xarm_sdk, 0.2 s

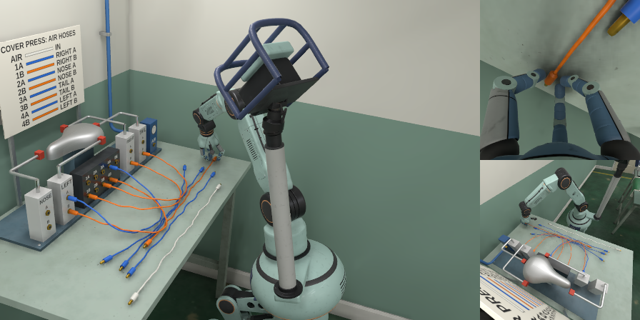R 389 -434 19, -4 -37 -93, 100 3 -5, 18, tips 0 -34 147, 8 4 147, -8 4 147. Base. Camera -205 1296 919, 23 -87 -44, -95 -30 10
arm.set_servo_cartesian([388.6, -434.4, 19.0, -176.7, 21.6, 92.8])
arm.set_gripper_position(110)
arm.move_thumb(0.0, -34.3, 146.6)
arm.move_index(7.6, 4.4, 147.0)
arm.move_middle(-7.5, 4.0, 146.8)
base.move(0.0, 0.0, 0.0)

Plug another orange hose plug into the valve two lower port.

arm.set_servo_cartesian([388.7, -434.6, 11.7, -176.8, 21.7, 92.8])
arm.set_gripper_position(107)
arm.move_thumb(0.0, -34.5, 146.4)
arm.move_index(7.2, 4.5, 146.9)
arm.move_middle(-7.0, 3.9, 147.3)
base.move(0.1, 0.1, 0.0)
